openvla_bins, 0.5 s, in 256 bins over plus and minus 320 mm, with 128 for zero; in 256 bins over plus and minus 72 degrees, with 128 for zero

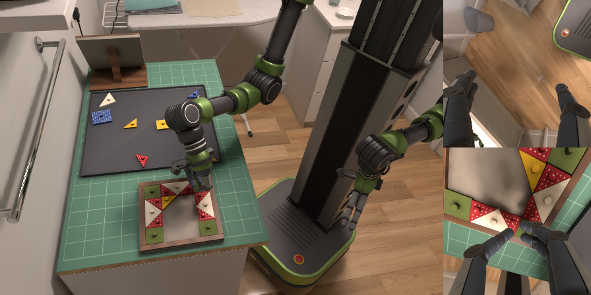R -68 112 996, -4 68 73, -61 -60 52, 10, tips 0 -14 146, 12 13 147, -12 13 147. L 400 201 1002, -16 92 37, 53 -23 82, 126, tips 0 75 145, 12 -74 147, -12 -74 147. Base. Camera 870, 5 -68 -73

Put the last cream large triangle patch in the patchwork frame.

97 98 148 126 156 158 20 128 128 128 128 128 128 128 128 128 128 128 128 128 128 128 255 128 128 128 128 128 128 128 128 128 128 128 128
